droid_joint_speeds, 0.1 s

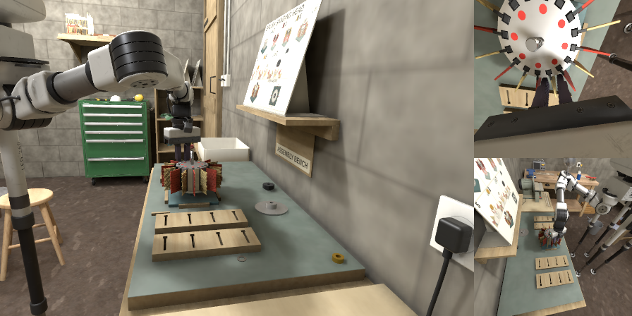R joints 35 107 -95 122 -77 77 148, 611 177 124, 0 0 -100, -90 -44 0, 17. Torso joints 616. Base. Camera 632 -762 377, 17 96 -24, 99 -16 3

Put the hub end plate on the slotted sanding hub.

[0.03, 0.04, 0.07, 0.00, 0.07, 0.04, -0.02, 0.85, 0.000, 0.000, 0.000, 0.00]
